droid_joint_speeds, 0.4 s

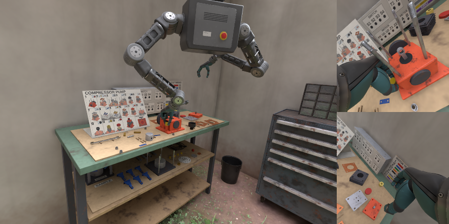R joints 0 47 -18 139 50 -75 -1, 365 -157 404, -1 0 -100, 65 76 0, 60, tips 15 9 124, 21 84 126, 4 85 125, -12 85 122. L joints -34 45 -70 104 -55 -78 133, -1 227 79, -1 1 -100, -86 -52 0, 7, tips 16 -32 124, 15 -63 125, 6 -45 62, -10 -43 55. Torso joints 700. Base. Camera -1058 456 425, 95 -21 -24, -20 -98 6

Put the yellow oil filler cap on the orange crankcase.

[0.00, 0.00, 0.00, 0.00, 0.00, 0.00, 0.00, 0.38, 0.000, 0.000, 0.000, 0.000, 0.000, 0.000, 0.000, 0.000, 0.000, 0.000, 0.000, 0.000, 0.01, -0.02, 0.00, -0.05, 0.00, 0.02, 0.01, 1.00, 0.004, -0.012, -0.008, 0.003, 0.015, -0.011, 0.000, 0.000, 0.000, 0.000, 0.000, 0.000, 0.000, 0.000, 0.000, 0.000]
